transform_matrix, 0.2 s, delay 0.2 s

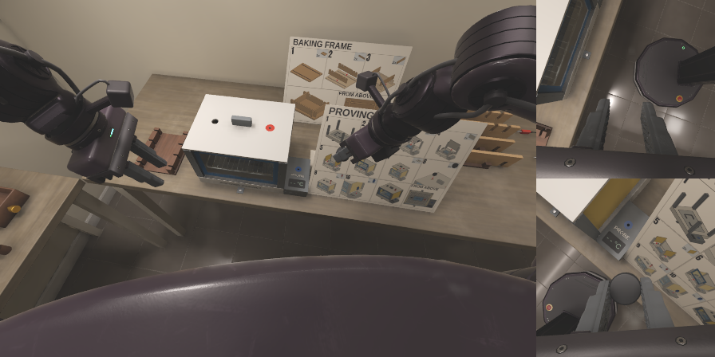R 395 -211 289, 31 18 -93, 50 -87 0, 30. L 351 177 342, 0 -36 -93, -100 0 0, 32. Base. Head -6 60. Camera 119 -8 687, 49 -5 -87, -10 -100 0
right matrix: 0.808 0.501 0.309 0.395 0.468 -0.865 0.179 -0.211 0.357 0.000 -0.934 0.289; gripper: 0.030
left matrix: -0.002 -1.000 -0.004 0.351 -0.932 0.003 -0.362 0.177 0.362 0.003 -0.932 0.342; gripper: 0.032
base: 0.000 0.000 0.000
head: -0.100 1.050

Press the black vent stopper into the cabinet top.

right matrix: 0.805 0.509 0.305 0.437 0.475 -0.861 0.183 -0.118 0.356 -0.002 -0.935 0.288; gripper: 0.000
left matrix: -0.002 -1.000 -0.004 0.353 -0.932 0.003 -0.363 0.179 0.363 0.004 -0.932 0.342
